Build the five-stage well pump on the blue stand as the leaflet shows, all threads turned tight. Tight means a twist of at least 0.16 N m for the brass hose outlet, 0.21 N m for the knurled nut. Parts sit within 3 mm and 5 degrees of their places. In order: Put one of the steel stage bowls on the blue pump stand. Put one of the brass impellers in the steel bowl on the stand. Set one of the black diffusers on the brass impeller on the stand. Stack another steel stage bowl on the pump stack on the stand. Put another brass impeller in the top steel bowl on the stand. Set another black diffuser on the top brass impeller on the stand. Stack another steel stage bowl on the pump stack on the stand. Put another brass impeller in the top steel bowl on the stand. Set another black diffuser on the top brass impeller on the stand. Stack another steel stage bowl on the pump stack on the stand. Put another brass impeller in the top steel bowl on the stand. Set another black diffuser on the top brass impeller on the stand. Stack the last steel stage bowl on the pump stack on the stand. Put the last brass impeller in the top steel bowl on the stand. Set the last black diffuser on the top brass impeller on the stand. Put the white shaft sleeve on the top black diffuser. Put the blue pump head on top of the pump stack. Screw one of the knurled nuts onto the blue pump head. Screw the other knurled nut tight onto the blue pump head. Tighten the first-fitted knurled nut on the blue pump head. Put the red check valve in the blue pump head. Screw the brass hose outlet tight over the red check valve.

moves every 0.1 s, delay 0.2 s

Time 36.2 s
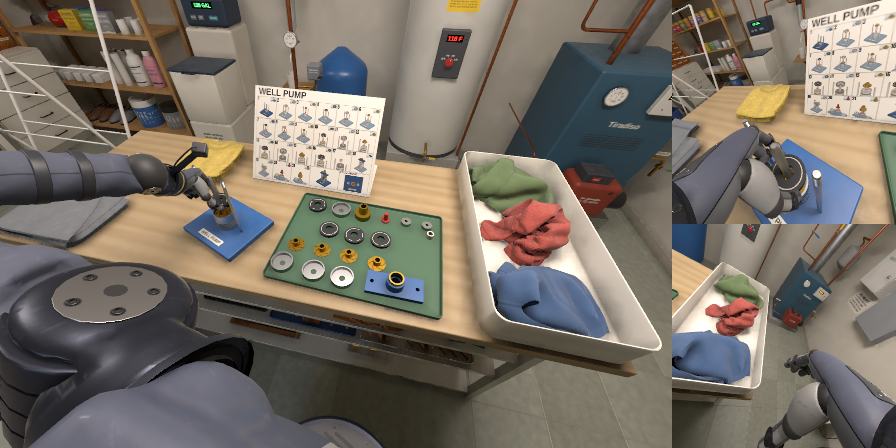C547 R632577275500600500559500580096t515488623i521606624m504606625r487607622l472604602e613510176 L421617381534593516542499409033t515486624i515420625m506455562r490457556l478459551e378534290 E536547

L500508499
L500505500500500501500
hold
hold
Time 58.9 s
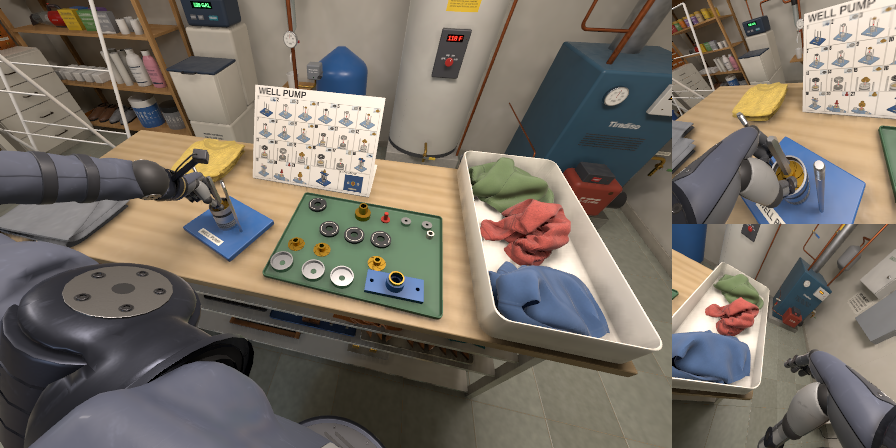C547 R632577275500600500559500580096t515488623i521606624m504606625r487607622l472604602e613510176 L420619381535593515540500408007t516469624i516439625m507455562r490457555l478458550e379532292 E536547

L500499499500501500500t501495499i501506499
L500498499t500501500i500501500
L500497500t500502500i500499500
L500495500t500503500i500498499
L500486500t500503500i500497499
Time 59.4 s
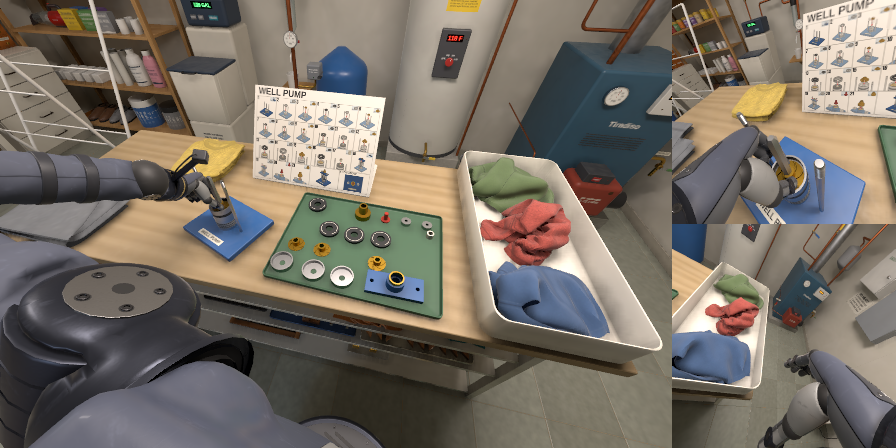C547 R632577275500600500559500580096t515488623i521606624m504606625r487607622l472604602e613510176 L420619381535593515539500408008t516469624i516438626m507455562r490457555l478458550e379532292 E536547

L500475499t500507500i500491500m500500502r500501502l500501501
L500464499t499515500i499484500m500501506r500504504l501502505
L500457500t499521500i499478500r500501505l500501504e504476486
L500451500t500516500m499500506r500501503l501502504
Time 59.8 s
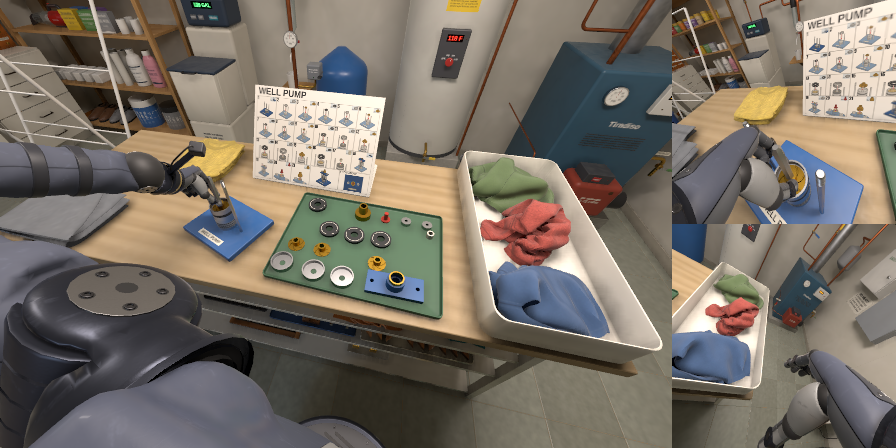C547 R632577275500600500559500580096t515488623i521606624m504606625r487607622l472604602e613510176 L420613381535593515539500408015t516474624i516434625m507455563r490457556l478458551e380528290 E536547

L503449501500500500500m499500506r500499504l501501504
L514459505m500501505r500499504l501501504
L528474509t500501500r500499503
L540493514500499500500r500500502
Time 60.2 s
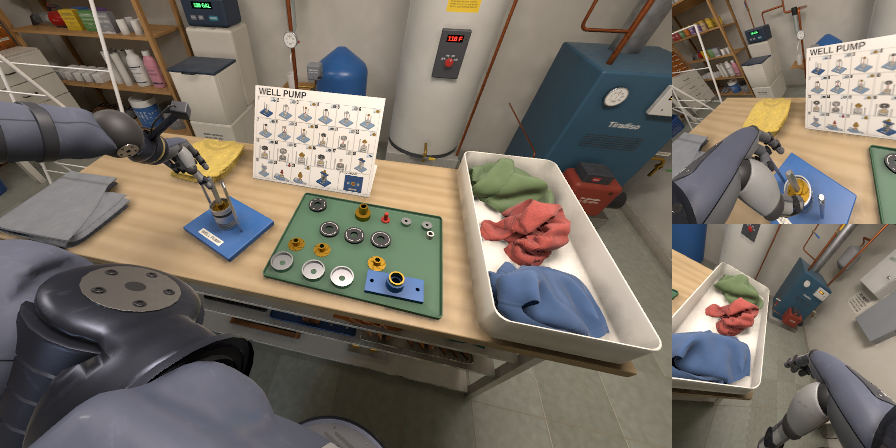C547 R632577275500600500559500580096t515488623i521606624m504606625r487607622l472604602e613510176 L420593382534593515539500408045t515494624i515412625m506456571r490459561l479461556e382517284 E536547

L547508517l500500501
L548519517500499499500r500501501
L546526516500499499500r500501501
L541532514
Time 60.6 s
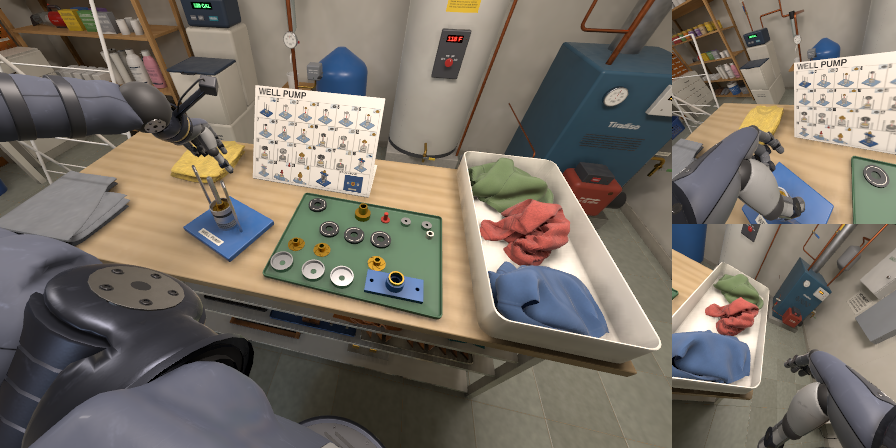C547 R632577275500600500559500580096t515488623i521606624m504606625r487607622l472604602e613510176 L436588387534593515540500408046t515495624i515412625m507457574r490459565l479461559e384521294 E536547

L537537512
L535540511501499500500
L534542511
L532541511
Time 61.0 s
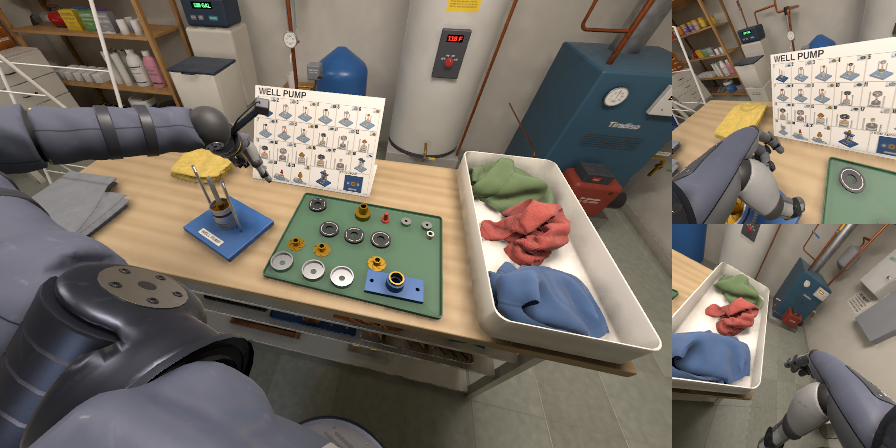C547 R632577275500600500559500580096t515488623i521606624m504606625r487607622l472604602e613510176 L454601392534593515541499409046t515495624i515412625m507457574r490460566l479461560e387539312 E536547

L531540510
L528535508
L523530507500499500500
L517522506
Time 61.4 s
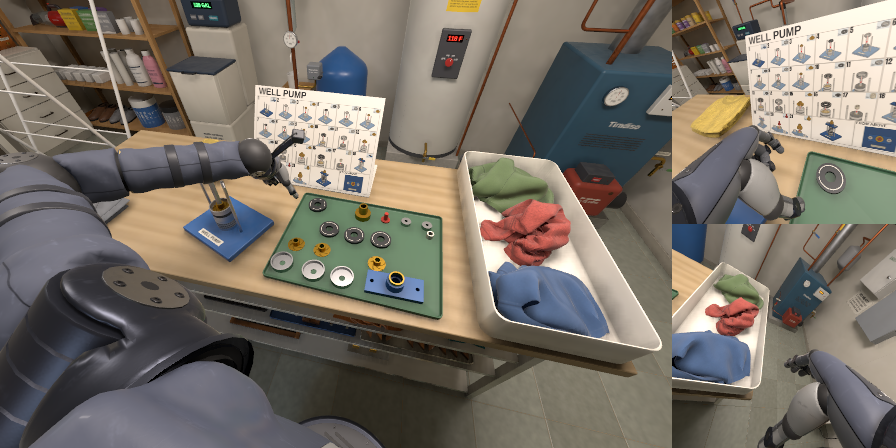C547 R632577275500600500559500580096t515488623i521606624m504606625r487607622l472604602e613510176 L468619397534593515542500409046t515495624i515412625m507457574r490460566l479461560e395560323 E536547

L513516504
L507508502
hold
hold
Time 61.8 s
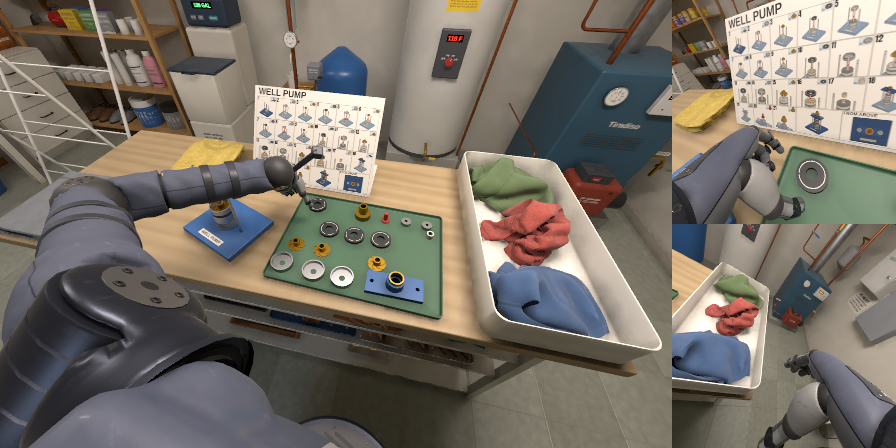C547 R632577275500600500559500580096t515488623i521606624m504606625r487607622l472604602e613510176 L476629400534593515542500409046t515495624i515412625m507457574r490460566l479461560e402572327 E536547

L500500499
hold
hold
hold
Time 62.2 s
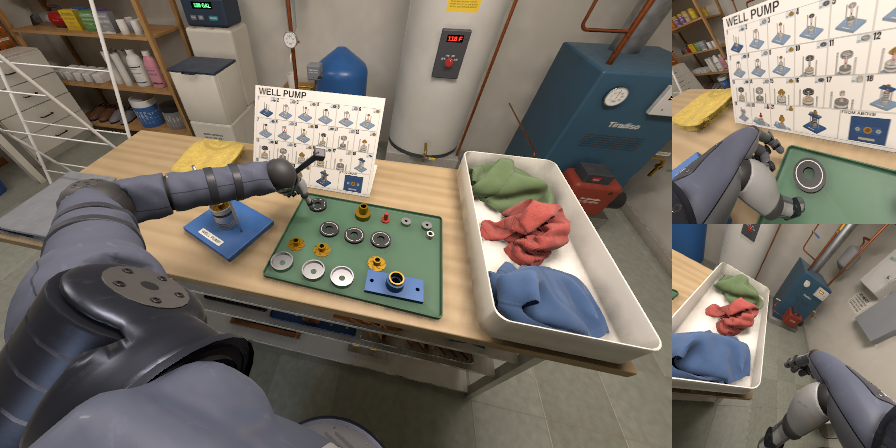C547 R632577275500600500559500580096t515488623i521606624m504606625r487607622l472604602e613510176 L477630400534593516542500409046t515495624i515412625m507457574r490460566l479461560e403573327 E536547

L508507504
L515514507
L517517508
L514516506
L509515504
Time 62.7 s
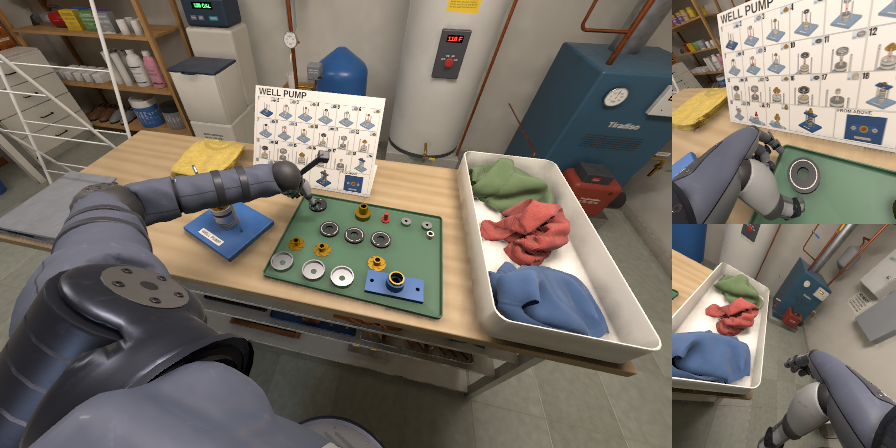C547 R632577275500600500559500580096t515488623i521606624m504606625r487607622l472604602e613510176 L480633401534593516542500409046t515495624i515412625m507457574r490460566l479461560e406577328 E536547

L504512501
L501507500
hold
hold
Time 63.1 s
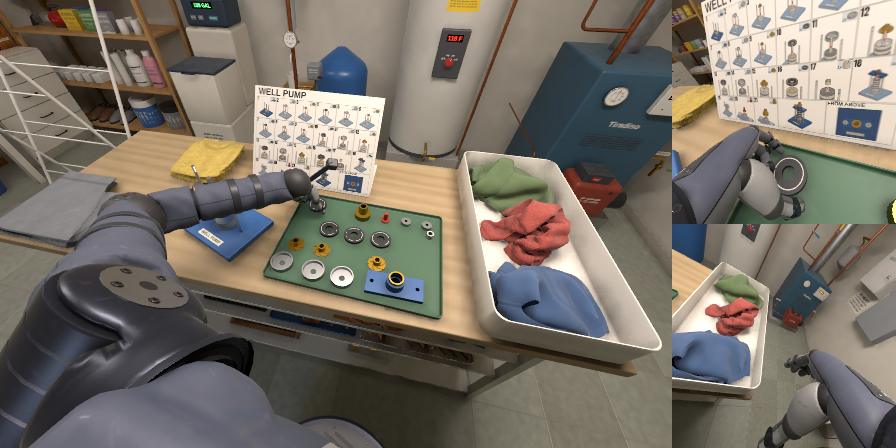C547 R632577275500600500559500580096t515488623i521606624m504606625r487607622l472604602e613510176 L484639403534593516542500409046t515495624i515412625m507457574r490460566l479461560e411582329 E536547

hold
Lt500495500i501506500
hold
Li500506500
Lt500496500i500505500
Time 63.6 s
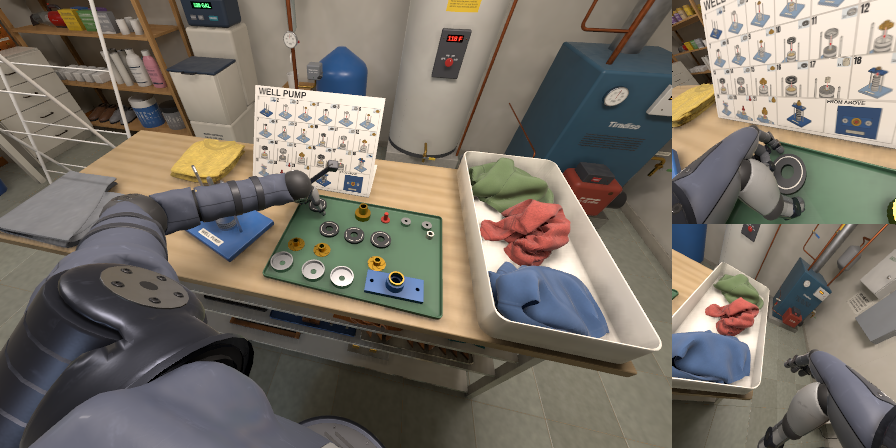C547 R632577275500600500559500580096t515488623i521606624m504606625r487607622l472604602e613510176 L484640403534593516542500409045t515495624i515412625m507457574r490460566l479461560e411582329 E536547

Lt500496500i500505500
Lt500501500i500501500
Lt500496500i500505500l500500499
Lt501489499i501511499m500500497r500500497l501500498
Lt501485499i501514499l501500497
Lm500500497r500500497
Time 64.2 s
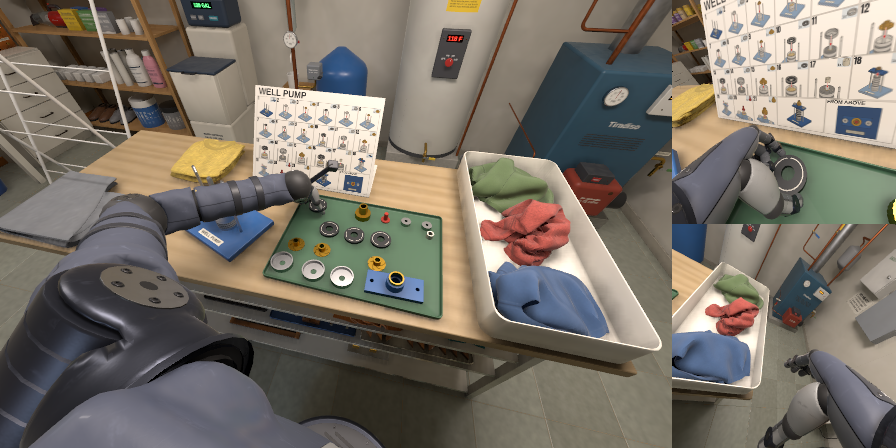C547 R632577275500600500559500580096t515488623i521606624m504606625r487607622l472604602e613510176 L484640403534593516542500409037t515490624i515420625m507457574r490460566l479461560e411582329 E536547

L500494500t501484498i501515498m500500497r500500497l501500497
L499482500m500500497r500500497
L497470499500500501500m500500497r500500497l500500498
L493463498m500500497r500500497l500500498
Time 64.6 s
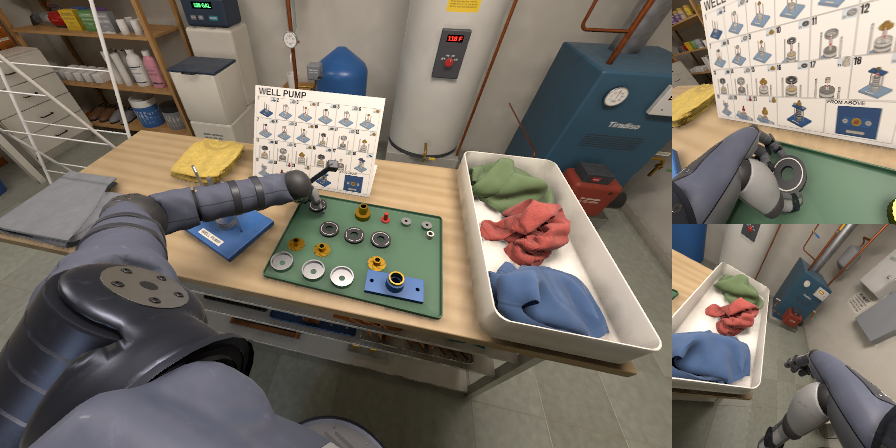C547 R632577275500600500559500580096t515488623i521606624m504606625r487607622l472604602e613510176 L484640403534593516542500409035t515489624i515421626m507457570r490460563l479461557e411582329 E536547

L486460495
L478458492m500500497r500499498l500499498
L471459490
L466460488
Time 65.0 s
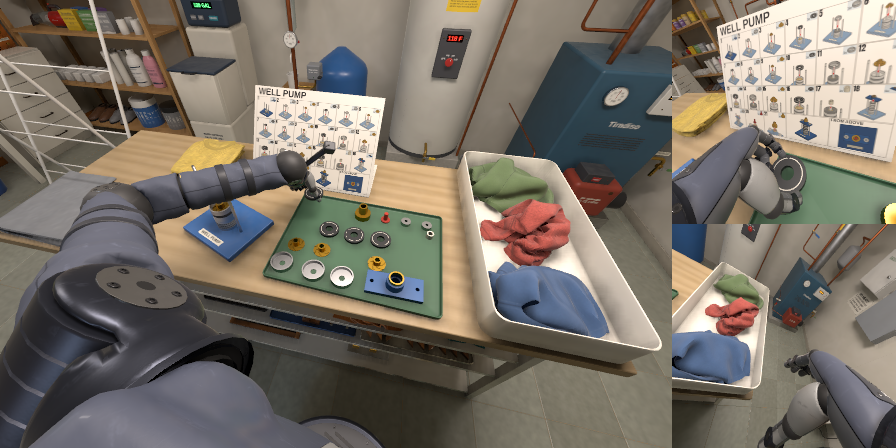C547 R632577275500600500559500580096t515488623i521606624m504606625r487607622l472604602e613510176 L481625402533593516542500409034t516488624i515421626m507457566r491460559l479461553e406575329 E536547

L464461487m500499499r499499499l500499499
L463462487
L463462487e476447469
L461464486t500485499m500499499r500499499l500499499e480447464
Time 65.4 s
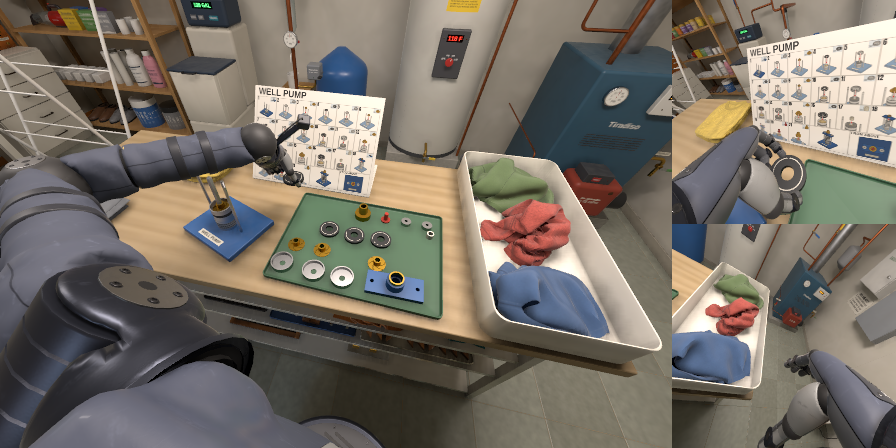C547 R632577275500600500559500580096t515488623i521606624m504606625r487607622l472604602e613510176 L467608397533593516542501409034t516488624i515421626m507456564r490459557l479460552e394557322 E536547

L458469485e484449460
L455476484e487453456
L452484483e491460455
L451491483
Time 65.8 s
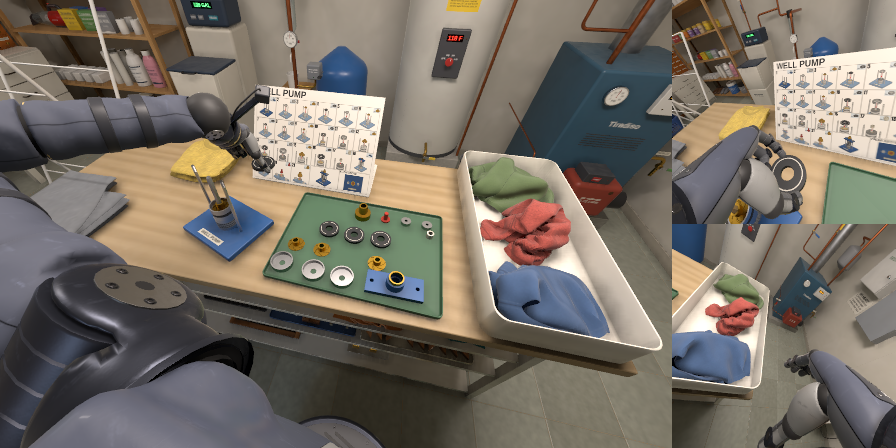C547 R632577275500600500559500580096t515488623i521606624m504606625r487607622l472604602e613510176 L450592391533593516542501409035t515488624i515421626m507455563r490458556l478459551e386534307 E536547

L455495484
L461497486
L469501489
L479505493
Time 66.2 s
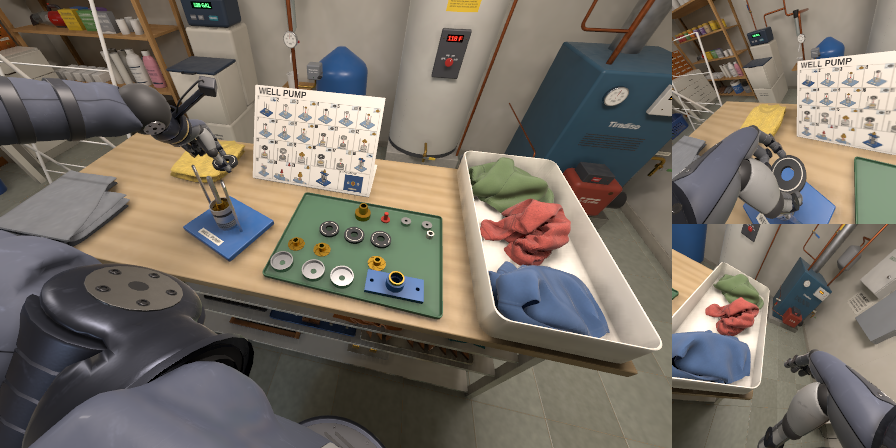C547 R632576275500600500559500580096t515488623i521606624m504606625r487607622l472604602e613510176 L430587385533593516542500409035t515488625i515421626m507455563r490458556l478458551e383520289 E536547

L489507496
L496504499
hold
hold
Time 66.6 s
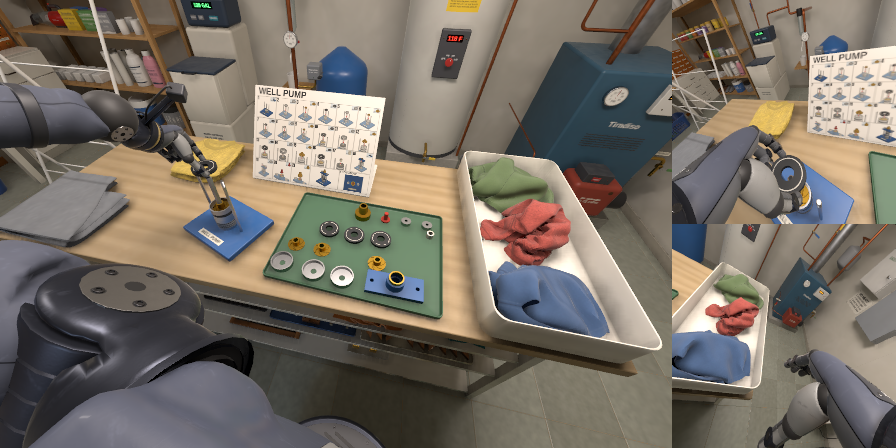C547 R632576275500600500559500580096t515488623i521606624m504606625r487607622l472604602e613510176 L421589381534593516542500409035t515488625i515421626m507455563r490458556l478458551e382517283 E536547

hold
L500506501
L500513502500500499500
L500515501
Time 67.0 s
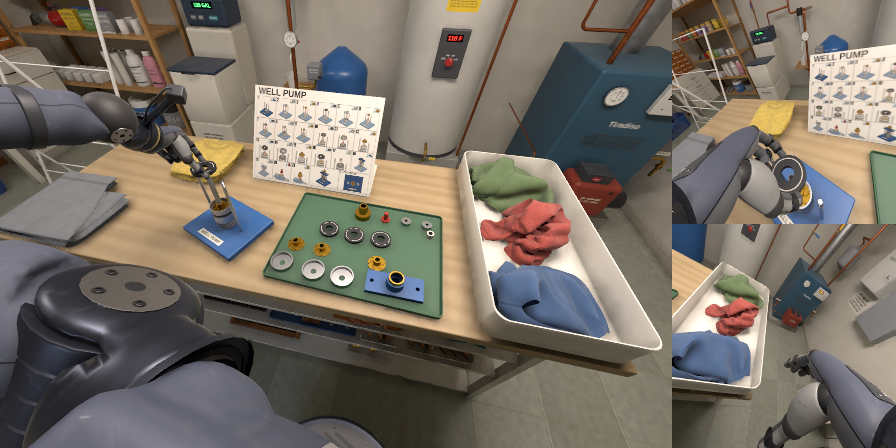C547 R632577275500600500559500580096t515488623i521606624m504606625r487607622l472604602e613510176 L420589381533593516542500409035t515488625i515421626m507455563r490458556l478458551e382517283 E536547

L500514500
L500515500
L500517500
L500523500
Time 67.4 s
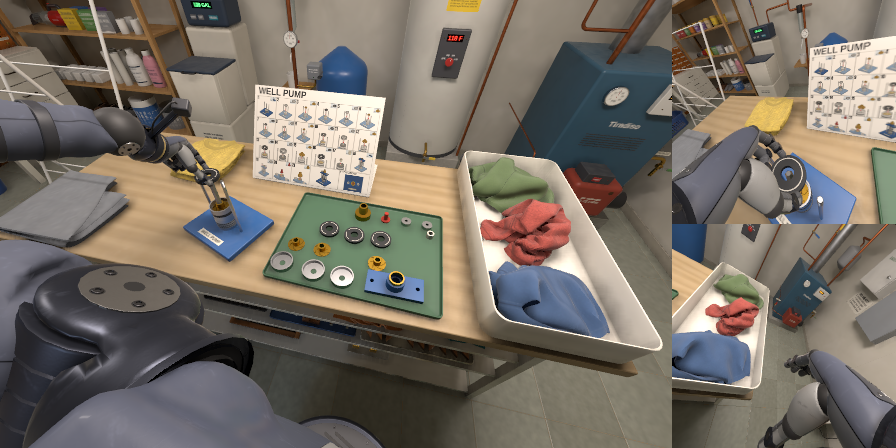C547 R632576275500600500559500580096t515488623i521606624m504606625r487607622l472604602e613510176 L420595381534593516542500409035t515488625i515421626m507455563r490458556l478458551e382519284 E536547

L500530500
L500533500
L500531500
L501524500
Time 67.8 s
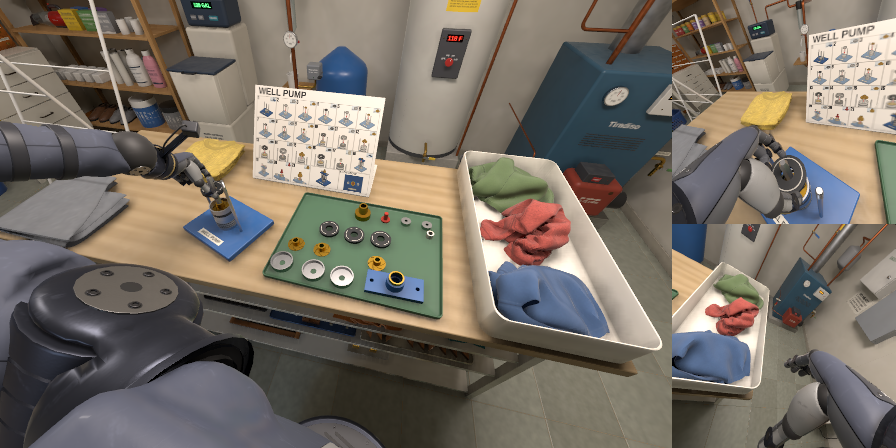C547 R632577275500600500559500580096t515488623i521606624m504606625r487607622l472604602e613510176 L420607382534593516542500409035t515488625i515421626m507455563r490458556l478458551e380524288 E536547

L500517499
L500511499
L500508499
L500504500
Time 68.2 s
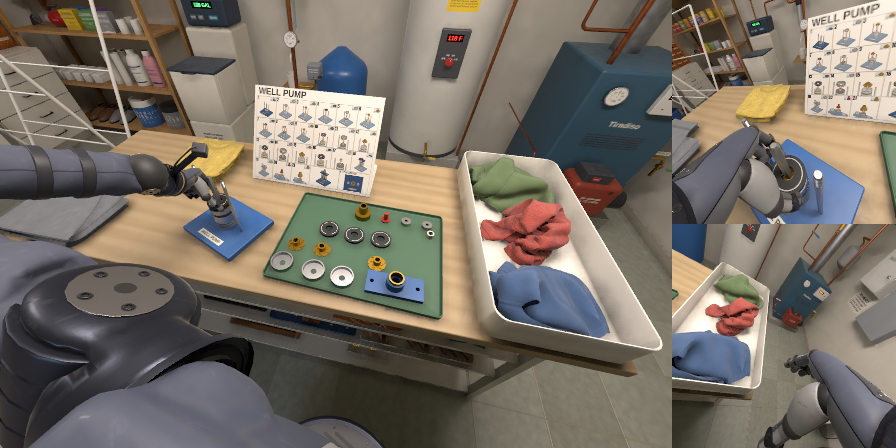C547 R632576275500600500559500580096t515488623i521606624m504606625r487607622l472604602e613510176 L420616382534593516542500409035t515488625i515421626m507455563r490458556l478458551e380530291 E536547

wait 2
L500500500t501492499i501508499
Lt500501500i500501500
L500499500t500502500i500499500
L500496500t500502500i500497500
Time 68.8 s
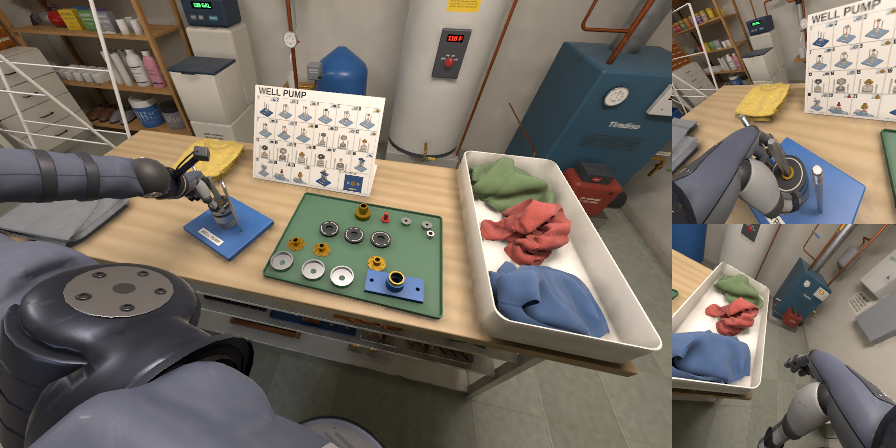C547 R632577275500600500559500580096t515488623i521606624m504606625r487607622l472604602e613510176 L420618382534593516542500409035t515488625i515421625m507455563r490458556l478458551e379532292 E536547

L500487500t500503500i500496500
L500476500t500506500i500493500m500501503r500501502l500501501
L500465500t500504500m500501506r500503503l501502505
L500456500r500501506l500501504
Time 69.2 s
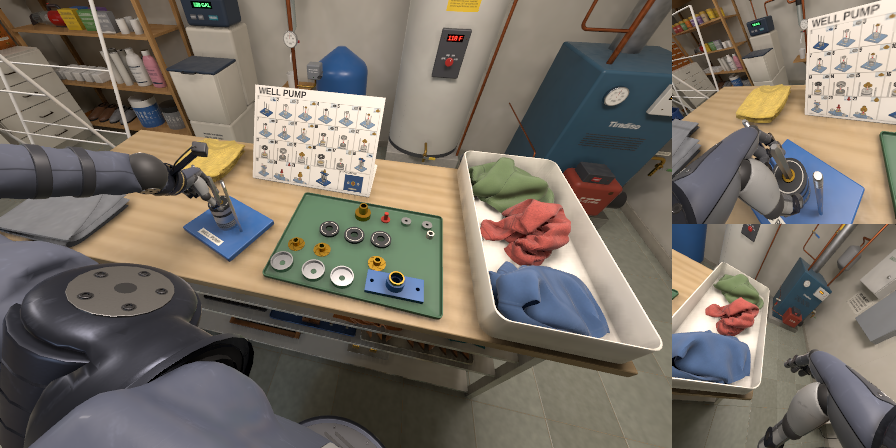C547 R632576275500600500559500580096t515488623i521606624m504606625r487607622l472604602e613510176 L420615382534593516542500409040t515491624i515418626m507455563r490458556l478458551e380530291 E536547

L500450500m500500506r500501504l500501503
L502449499500501500500t500499500m500500505r500500503l500501504
L510459495500506500500m500500505r500500502l501501504e504483485
L520474491500511500500r500500502
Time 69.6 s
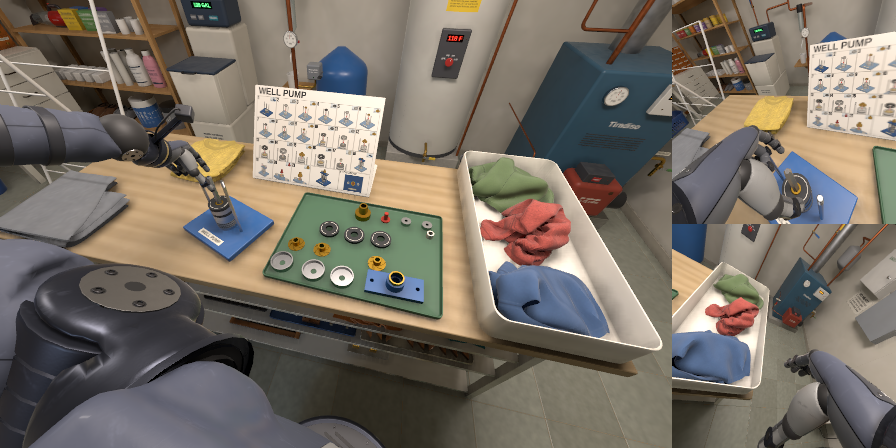C547 R632576275500600500559500580096t515488623i521606624m504606625r487607622l472604602e613510176 L420595382534593516542500409046t515495624i515412626m507456570r490460562l478460555e382520286 E536547

L527489489500515499500r500500502
L532501487500518499500r500500502l500500501
L534505486500519500500r500500502
L534506485500519500500
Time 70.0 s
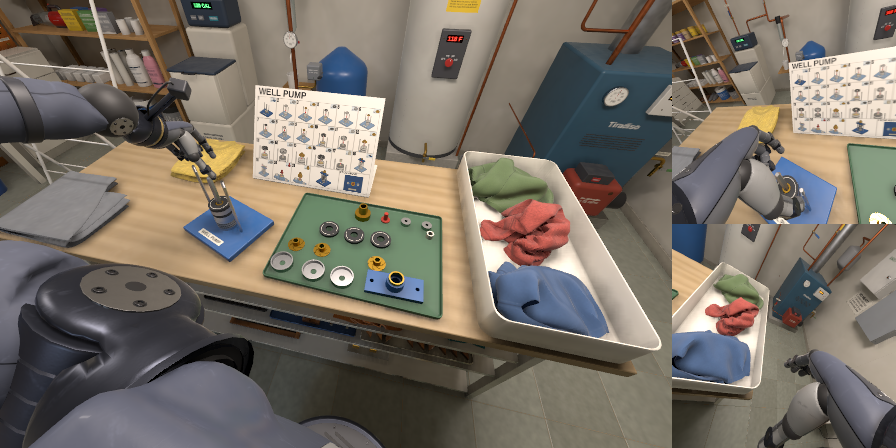C547 R632577275500600500559500580096t515488623i521606624m504606625r487607622l472604602e613510176 L429586377536593510526500403045t515495625i515412626m507456574r490460564l479461559e383515281 E536547

L534507486500519499500
L534510486500518499500
L534513485500518500500
L534515485500519500500
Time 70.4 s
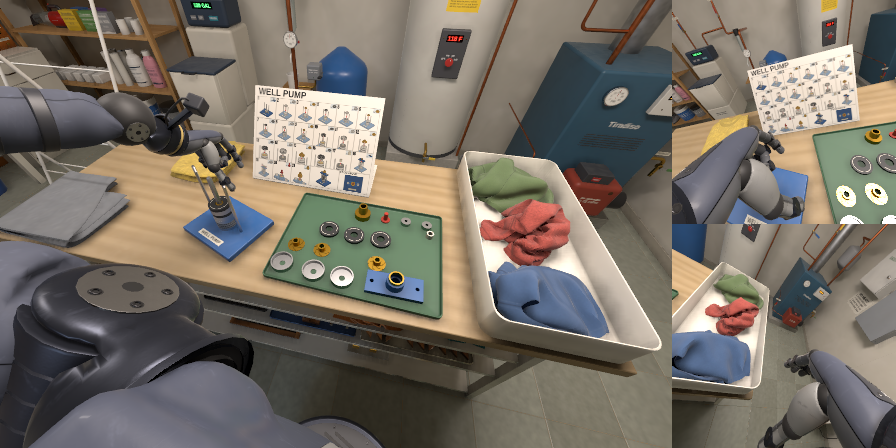C547 R632577275500600500559500580096t515488623i521606624m504606625r487607622l472604602e613510176 L442588371537593501501500400045t515495625i515412626m507456574r490460566l478461560e382518283 E536547

L534517486500519500500
L534519486500518500500
L534523485500518500500
L535525485500519499500
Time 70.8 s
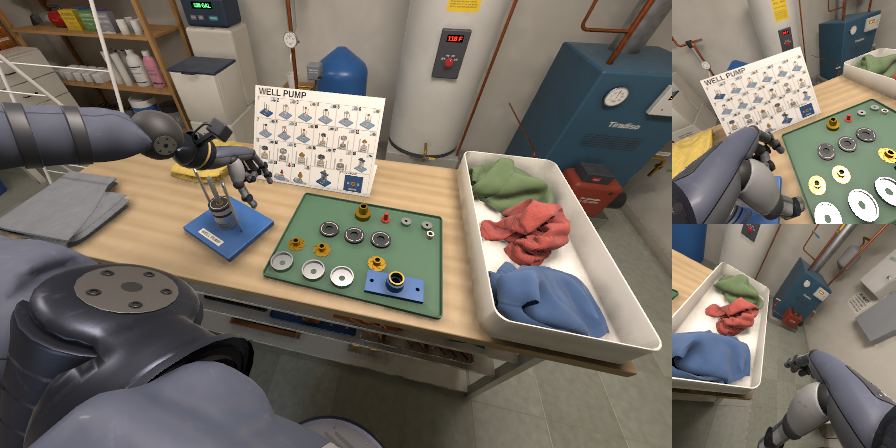C547 R632577275500600500559500580096t515488623i521606624m504606625r487607622l472604602e613510176 L459595364536593489471500404045t515495625i515412626m507456574r490460566l478461560e381524290 E536547

L535528485500519499500
L534530486500518500500
L534531486500518500500
L534531485500518500500
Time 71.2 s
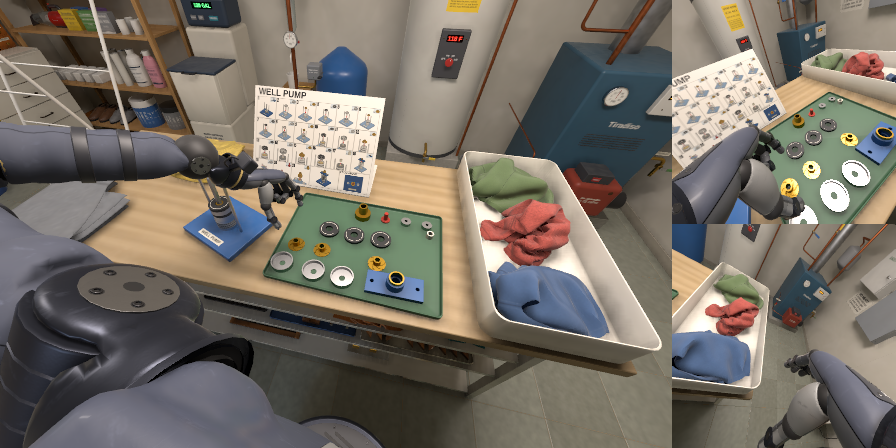C547 R632577275500600500559500580096t515488623i521606624m504606625r487607622l472604602e613510176 L474607357532593480445500416045t515495625i515412626m507456574r490460566l478461560e383533302 E536547

L534531485500518500500
L533529486500517500500
L529526488500515500500
L524522490500513500500
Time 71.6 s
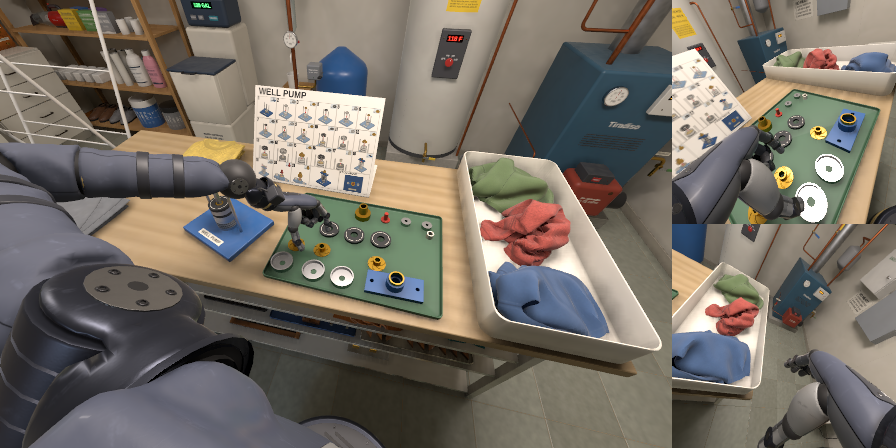C547 R632577275500600500559500580096t515488623i521606624m504606625r487607622l472604602e613510176 L488620350525593472425500434045t515494625i515412626m507456574r490460566l478461560e388547315 E536547

L518517491500510500500
L513512493500507500500
L507506497
L502501499500501500500
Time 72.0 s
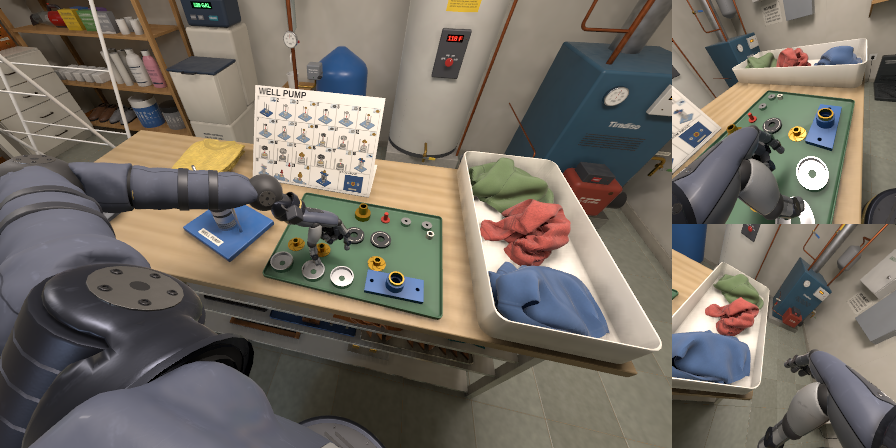C547 R632577275500600500559500580096t515488623i521606624m504606625r487607622l472604602e613510176 L497629345519593468414500448045t515495625i515412626m507456574r490460566l478461560e395559323 E536547

hold
hold
L500500500
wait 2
L505507492
L509515485501500500500
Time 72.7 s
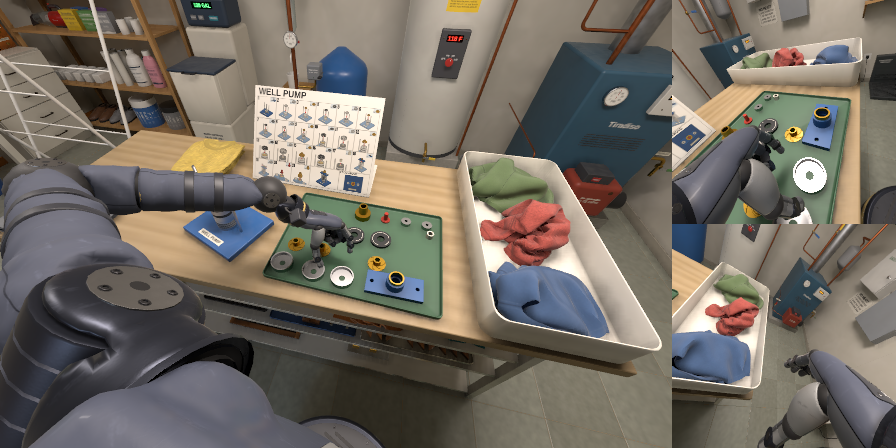C547 R632577275500600500559500580096t515488623i521606624m504606625r487607622l472604602e613510176 L498630345519593467413500450045t515494625i515412626m507456574r490460566l478461560e396561324 E536547

L510517483
L508516487
L505515491
L501513496
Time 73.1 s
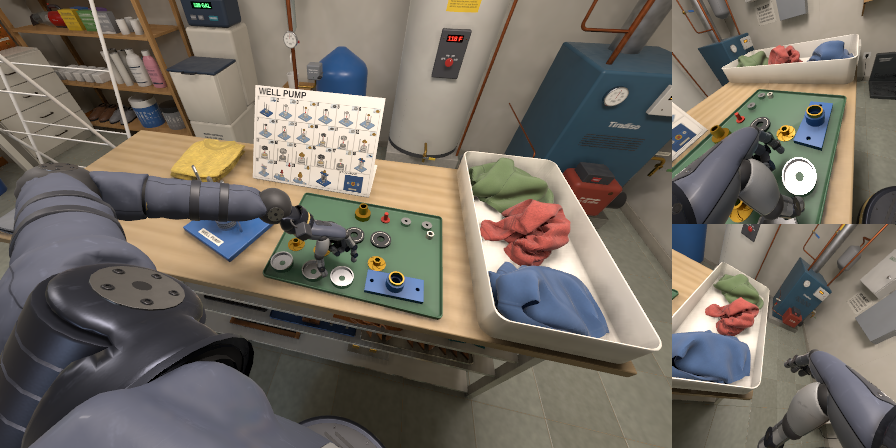C547 R632577275500600500559500580096t515488623i521606624m504606625r487607622l472604602e613510176 L501635340519593468413500450045t515494625i515412626m507456574r490460566l478461560e398564325 E536547

L500507499
hold
hold
L500500500t500497500i500504500
